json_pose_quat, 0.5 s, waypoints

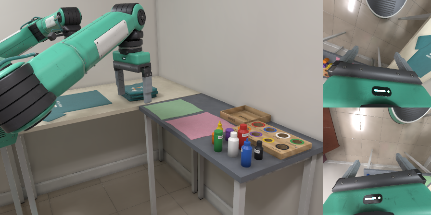R 352 -520 315, 0 0 -100, 0 100 0, 110. L 422 -49 316, 0 0 -100, 0 100 0, 110. Base. Camera -117 -1151 546, 63 70 -33, 73 -68 -5
{"right": {"position": [0.352, -0.520, 0.315], "rotation": [0.001, 0.000, -1.000, -0.002], "gripper": 0.110}, "left": {"position": [0.422, -0.049, 0.316], "rotation": [0.001, 0.000, -1.000, -0.001], "gripper": 0.110}, "base": [0.000, 0.000, 0.000]}

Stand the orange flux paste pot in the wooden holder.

{"right": {"position": [0.350, -0.518, 0.316], "rotation": [0.001, 0.000, -1.000, -0.001]}, "left": {"position": [0.420, -0.047, 0.317], "rotation": [0.000, 0.000, -1.000, 0.000]}, "base": [0.024, -0.031, -0.002]}
